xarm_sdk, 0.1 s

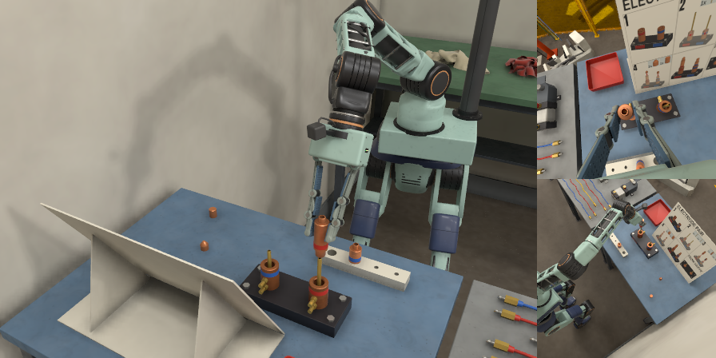R 762 -111 217, 48 -8 -87, -16 -99 0, 26. Camera 1476 60 772, -80 -30 -53, -34 94 -3
arm.set_servo_cartesian([762.3, -110.9, 216.8, -179.9, -29.0, -9.3])
arm.set_gripper_position(162)

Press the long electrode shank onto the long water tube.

arm.set_servo_cartesian([761.7, -113.0, 212.8, -179.9, -29.1, -9.4])
arm.set_gripper_position(0)
